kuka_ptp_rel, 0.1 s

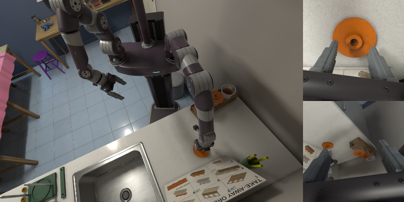R joints 11 8 14 137 -131 -43 31, 289 -117 346, -5 53 -85, -100 -8 1, 94. L joints 20 84 -8 77 1 24 -2, 521 351 59, 5 1 -100, -32 95 0, 60. Torso joints 972. Base. Camera 723 231 998, -48 -22 -85, -12 98 -18

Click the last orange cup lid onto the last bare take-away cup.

L: PTP_REL {A1 -0.05, A2 0.15, A3 0.00, A4 -0.27, A5 -0.02, A6 0.12, A7 0.07}
